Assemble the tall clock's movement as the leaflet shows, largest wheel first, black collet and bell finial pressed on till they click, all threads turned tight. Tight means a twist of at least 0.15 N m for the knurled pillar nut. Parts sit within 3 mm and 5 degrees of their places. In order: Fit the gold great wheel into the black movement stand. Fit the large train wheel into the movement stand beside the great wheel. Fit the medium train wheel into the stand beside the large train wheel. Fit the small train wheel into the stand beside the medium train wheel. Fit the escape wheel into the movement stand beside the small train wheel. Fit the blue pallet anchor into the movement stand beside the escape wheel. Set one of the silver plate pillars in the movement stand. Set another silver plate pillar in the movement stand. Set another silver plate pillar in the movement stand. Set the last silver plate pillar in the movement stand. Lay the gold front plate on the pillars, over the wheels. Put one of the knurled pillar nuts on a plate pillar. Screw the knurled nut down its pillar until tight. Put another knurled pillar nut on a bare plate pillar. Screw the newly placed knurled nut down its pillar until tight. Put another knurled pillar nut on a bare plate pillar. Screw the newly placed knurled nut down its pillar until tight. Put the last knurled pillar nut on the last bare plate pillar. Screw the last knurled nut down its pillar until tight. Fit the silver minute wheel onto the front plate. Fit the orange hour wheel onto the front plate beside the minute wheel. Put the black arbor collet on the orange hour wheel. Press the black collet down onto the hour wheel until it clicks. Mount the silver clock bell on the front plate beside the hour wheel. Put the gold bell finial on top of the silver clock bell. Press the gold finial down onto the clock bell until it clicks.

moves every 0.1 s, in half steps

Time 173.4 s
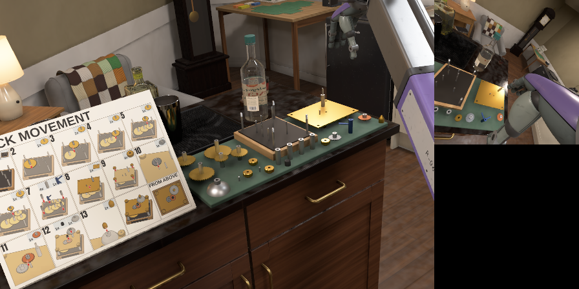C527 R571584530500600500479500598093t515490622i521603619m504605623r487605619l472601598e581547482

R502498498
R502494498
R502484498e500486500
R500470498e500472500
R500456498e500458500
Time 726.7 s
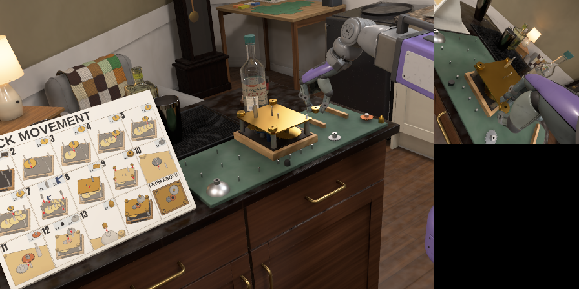C527 R552621527501600500416500555018t514529622i524560622m506563623r492529564l483531556e587574492

R495498505500460500500
R495498505500460502500
R495498505498462502500
R495498503498462500500
R495498503500460500500
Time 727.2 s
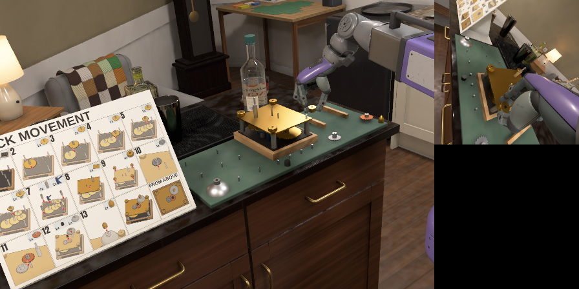C527 R550621529501600500403501523018t514529622i524560622m506563623r492529564l483531556e587573503

R495498503500460500500
R495500503500462500500
R493500505500472500500
R491502507500480500500
R493502505498488500500
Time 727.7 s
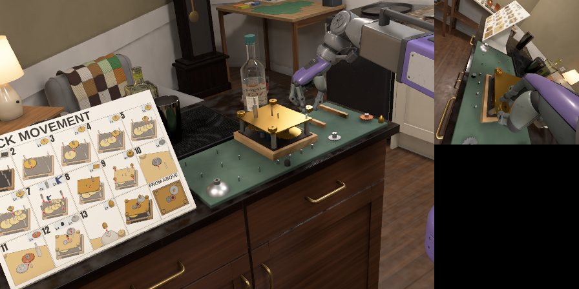C527 R547622530501600501400501495018t514529622i524560622m506563623r492529564l483531556e584574512

hold
R502498500500498502500
hold
hold
Rt500510497m501496499
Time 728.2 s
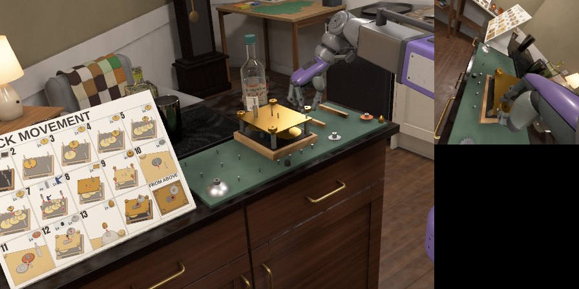C527 R547622531500600500400500492018t514529622i524560622m506563623r492529564l483531556e584574513

hold
hold
R501506496
R501512496
R500516498
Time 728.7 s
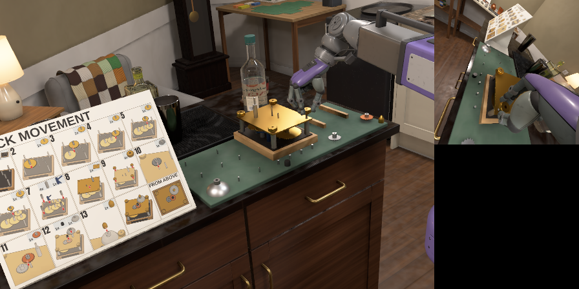C527 R547623530500600500400500492018t513529621i524560622m507563623r492529564l483531556e583575513

R502516500498498500500
R504510501
R504502501m499494498
hold
hold
R504500501500548498500
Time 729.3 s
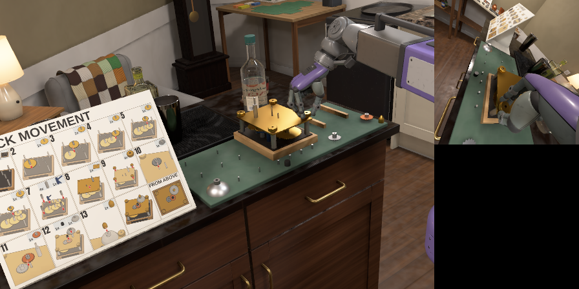C527 R547626530500600499400500491017t514529621i524560622m506563623r492529564l483531556e583577514

R504500501500594498500
R504498499502618500500
R504500501502620500500t503509497i498494498m500494497
R504500499502622500500
R504498499504620499500t504510497i498492498m500492497
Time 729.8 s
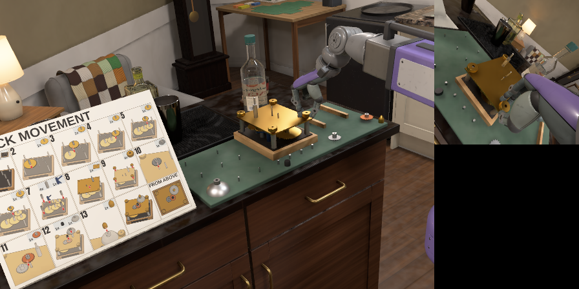C527 R546626531500600498432502574017t514530621i524561622m506564623r492529564l483531556e580577491

R504498499504620499500t503514496i498489497m500489496
R502498498502620498500t503515496i498487497
R503498496502622498500t503515495
R503498496503624496500
R505498497503622496500t503513496i497491498m499491497
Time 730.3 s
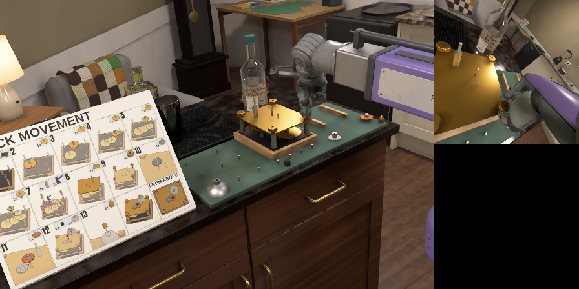C527 R547626531499600499529501596016t514531621i525561623m507563623r492529564l483531556e558577484

R503498496500622498500t502510497i497493498m499493497
R503498496500620498500t502508498i498494499m499494498
R503498496498614498500t501507498
R503498496498574498500t501508498i498491498
R501498496498532498500t501507498i498493498m500495498
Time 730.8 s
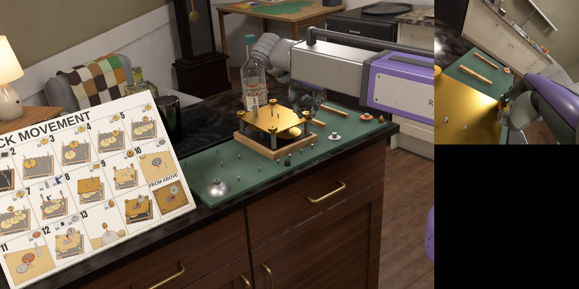C527 R547626531500600500594500533017t515530622i524561623m506563623r492529564l483531556e539577499

Rt501502499i499498499m500498499r500500499
R501498496500498500500t501500500i500501500m500501500r500499500
R503498496500496500500t500499500m500501500r499500500
R503498496i500501500m500501500r500501500
Rt500499500m500501500r500501500
